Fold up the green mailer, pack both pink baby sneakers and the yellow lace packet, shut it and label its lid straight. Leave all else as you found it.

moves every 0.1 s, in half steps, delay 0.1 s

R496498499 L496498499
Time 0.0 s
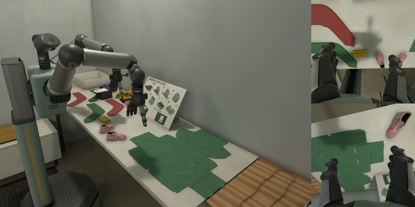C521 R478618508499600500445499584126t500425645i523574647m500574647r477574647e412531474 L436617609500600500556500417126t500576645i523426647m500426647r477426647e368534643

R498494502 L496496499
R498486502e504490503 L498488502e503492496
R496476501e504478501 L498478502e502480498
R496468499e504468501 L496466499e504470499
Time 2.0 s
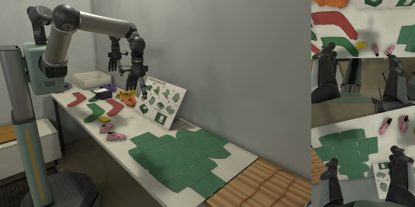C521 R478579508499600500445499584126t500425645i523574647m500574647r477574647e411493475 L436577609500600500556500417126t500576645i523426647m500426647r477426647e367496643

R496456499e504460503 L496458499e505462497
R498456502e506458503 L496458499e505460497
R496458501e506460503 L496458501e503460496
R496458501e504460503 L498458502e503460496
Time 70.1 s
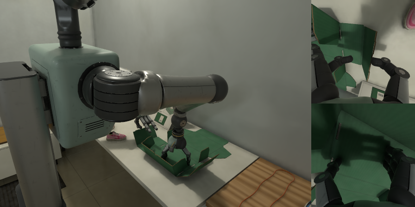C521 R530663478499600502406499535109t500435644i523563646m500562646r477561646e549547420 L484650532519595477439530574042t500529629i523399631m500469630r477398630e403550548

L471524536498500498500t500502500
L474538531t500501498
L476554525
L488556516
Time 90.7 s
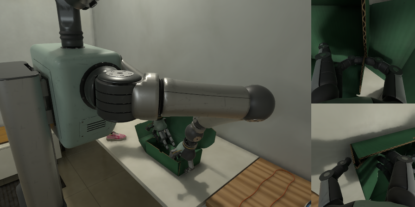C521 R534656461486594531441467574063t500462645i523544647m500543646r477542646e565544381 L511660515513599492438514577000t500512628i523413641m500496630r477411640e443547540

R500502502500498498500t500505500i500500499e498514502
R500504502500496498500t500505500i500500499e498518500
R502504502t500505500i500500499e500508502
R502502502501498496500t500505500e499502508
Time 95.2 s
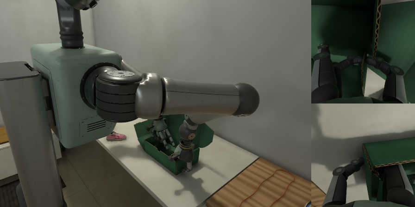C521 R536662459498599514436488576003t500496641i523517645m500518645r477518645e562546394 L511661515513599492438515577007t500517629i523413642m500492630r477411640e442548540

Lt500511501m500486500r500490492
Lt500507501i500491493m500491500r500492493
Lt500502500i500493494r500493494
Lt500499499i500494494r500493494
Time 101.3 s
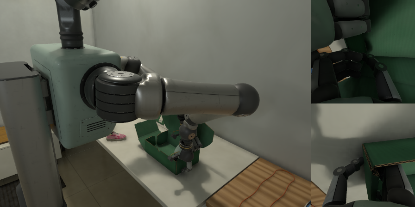C521 R536662459498599514437488576003t500495642i523516645m500517645r477517645e562547394 L550652478523594476462532587000t500500645i523489607m500489608r477489608e470550518

Ri500487494m500488494r500485493 L496526501
L496530501t500500501i500502502
L496532501i500502502
hold
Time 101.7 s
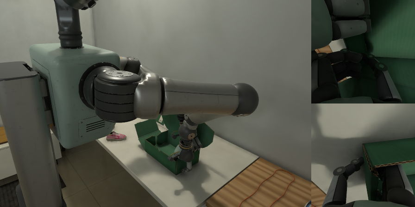C521 R536662459498599514437488576003t500495642i523516645m500516645r477517645e562547394 L550653478523594474462533586000t500500645i523488605m500488607r477489608e470551518

Lm500501502
Li500503504
hold
Rt500507497i500491496m500492497r500490496 Li500503505
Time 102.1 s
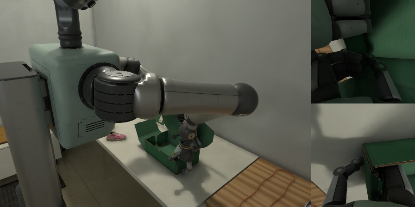C521 R536662459498599514437488576003t500495642i523516645m500516645r477517645e562547394 L550653478523594474462534586000t500501646i523488604m500488607r477489608e470551518

Rt500502499i500498499m500498499r500498499 L494534503t500499499m500501503
Rt500499500i500501500m500501500r500501500 L494538503i500504506m500502503
L494540503
L496538501i500504506m500502504
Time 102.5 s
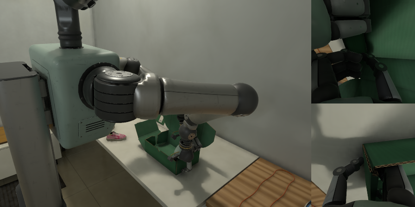C521 R535662459498599514437488576006t500494643i523518645m500518645r477518645e562547394 L550653478523594473462534586000t500501645i523489605m500489607r477489608e470552518

Lt500498499i500504507m500501504
Li500504507
L494538503i500504508
L493530505i500504508m500501503
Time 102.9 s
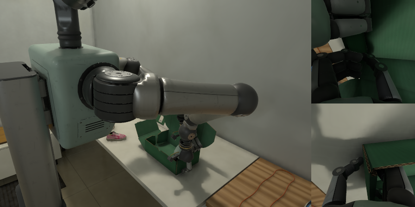C521 R535662459498599514437488576007t500493643i523518645m500518645r477518645e562547394 L550653478523593473462534586000t500501645i523489607m500489608r477489608e470552517

Rt500502499 L493506505i500505507
L493484505508498501500
Rr500499499 L495464503t500500501i500503505m500500498
Ri500498499m500499499 L491444507t500501500i500504502
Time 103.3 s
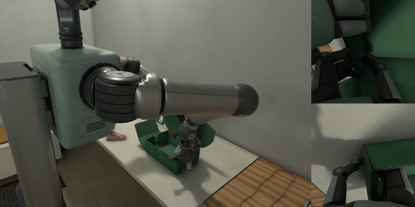C521 R536663459498599514437488576007t500494642i523518645m500518645r477519645e562547394 L549651479522594475461532586000t500499645i523492615m500490611r477489608e469549519

Rm500498499r500498499 L475420521i500497498e478444531
Rt500502499 L458412539502498500500i500496495m500499499
L443430549503494505500m500499499
L430456551505488511500i500497497
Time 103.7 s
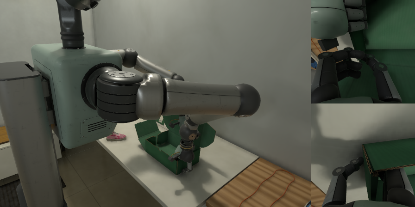C521 R536662459498599514437488576007t500494642i523518645m500518645r477518645e562547394 L544635485522595477460530586000t500500645i523491613m500489609r477489608e461537528

Rr500498500 L422474552506482515500i500499496
L418482551508480515500e455474532
Rm500498500r500497500 L419482549508482515500e458474527
Rt500503499 L423478548506482513500e456478524
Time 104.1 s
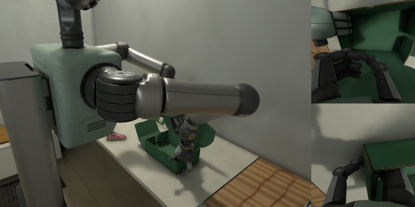C521 R536662459498599514437488576007t500494642i523518645m500518645r477518645e562546394 L527629496515598484446522581000t500500645i523489608m500489608r477489608e450531536

L434480541505484511500e459482523
Ri500498500 L449486531505488511500
L474492517
Rr500498499 L492498503
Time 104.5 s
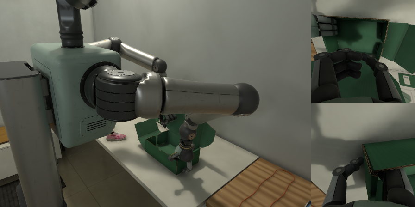C521 R535662459498599514437488576006t500493643i523518645m500518645r477518645e562546394 L514625505509599489436514576000t500500645i523489608m500489608r477489608e443528540

hold
hold
Rm500498499
Rt500504498
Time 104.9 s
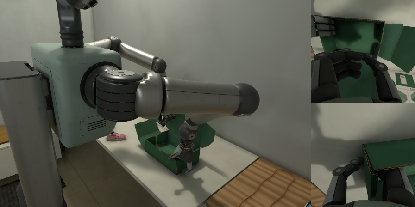C521 R536662459498599514437488576006t500494643i523517645m500518645r477518645e562546394 L514625505509599489436514576000t500500645i523489608m500489608r477489608e444528540

Lt500506503i500498506m500499506r500499506
Lt500527508i500486525m500487525r500487525
Lt500547508i500461538m500461538r500461538
Lt500560501i500444531m500444531r500444531
Ri500498499 Lt500554494i500450514m500450514r500450514
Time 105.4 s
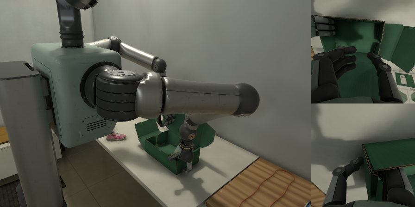C521 R536662459498599514437488576006t500494642i523517645m500518645r477518645e562546394 L514625505509599489436514576063t500537654i523456646m500456646r477456646e444528540

Lt500539491i500471501
Lt500522493i500488498r500488498
Lt500510496m500496499r500496499
Rt500499501i500502501m500501501r500501500 Lt500503499i500500499m500500499r500500499
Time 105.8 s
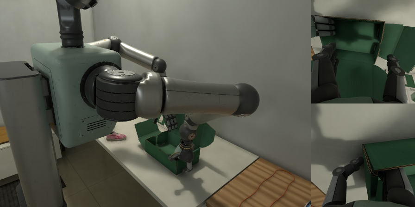C521 R536662459498599514437488576006t500494642i523517645m500518645r477518645e562546394 L514625505509599489436514576126t500574646i523427647m500427647r477426647e444528540

R498498502498500500500t500504499i500499501m500498500r500498500 L478500513496488501500t500497499i500505500m500504500r500504500
R499494504498500498500t500511495i500495499m500494499r500494499 L451504532488474502500t500493499i500508500m500508500r500507500
R499494508499500496500t500515491i500491497m500491497r500491497 L438506542486468502500t500490499i500510500m500510500r500509500
R497494508497500495500t500514492r500491497 L440506542486468502500t500490499i500510500m500511500r500511500
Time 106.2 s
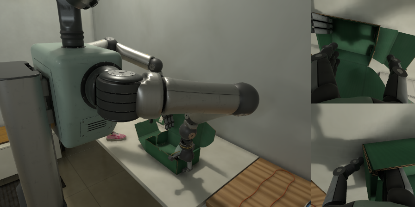C521 R536662460499599513436489576004t500495642i523517645m500517646r477518646e562546396 L506626510510598484425518564116t500568645i523435647m500435647r477434647e433531544

R497494506t500515492i500492498m500491497r500490497 L445504537485470504500t500491500i500511500m500510500r500511500
R499494504498500498500 L449504533487472504500t500492500i500511500m500511500r500511500
R500494502499500496500 L451504532490474503500t500493500i500512500m500511500r500511500
R500494502499500496500 L449504531488472502500t500494500i500512500m500511500r500511500e436504509
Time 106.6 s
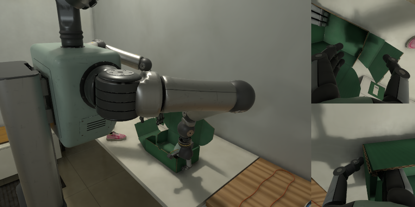C521 R536661461502599511436492577004t500495642i523517646m500517645r477517646e561545399 L494628519512597477413521544093t500559645i523448647m500448647r477447647e417534548

L449504533487472504500t500493500i500512500m500511500r500511500e440504508
L449504535487472504500t500492500i500511500m500511500r500511500e441508504
L447504533487472504500t500491500i500505500m500505500r500504500
L451500532488474502500t500490500i500504500m500505500r500505500
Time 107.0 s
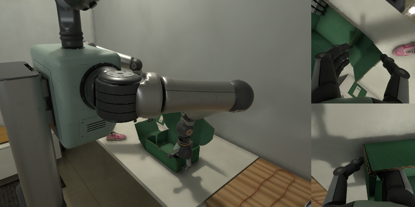C521 R536661462502599511436493577004t500495643i523517646m500517645r477517646e561545399 L483629526515594470405522522074t500551645i523460647m500459647r477459647e402535549

L449504531488474502500t500490500
L449504531488472502500t500501500i500501500m500501500r500501500
L449504533487472504500t500495499i500505499m500505499r500505499
L447504533487472504500t500499500i500501500m500501500r500501500
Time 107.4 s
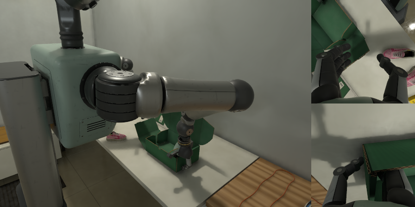C521 R536661462503599511436493577004t500495643i523517646m500517645r477517646e561545399 L472630534520591464402521499066t500546645i523462646m500462647r477461647e388538548

R500500498 L454508530490474503500t500496499r500501500
L460514525492478503500t500499500r500501500
L478528511496488501500t500491499i500504500m500504500r500504500
L496544499t500498500i500499500m500499500r500499500
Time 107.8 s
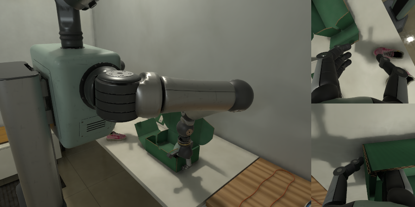C521 R536661462503599511436493577004t500495643i523517646m500517645r477517646e560546399 L464634540524589462403519482061t500542645i523463647m500463647r477463647e380540546

L505552497t500498500m500499500r500499500e525512507
L503554496500502500500e527510506
L508538487
L516516474502502498500
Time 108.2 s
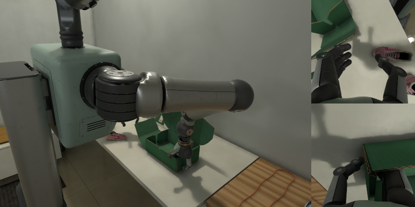C521 R536661462502599511436493577004t500495643i523517646m500517645r477517646e560545399 L465645539524589461403519483059t500540645i523462646m500462647r477462647e385542547

L528492459505504497500
L535478450505504497500
L537474449504502499500
L535478452504502499500
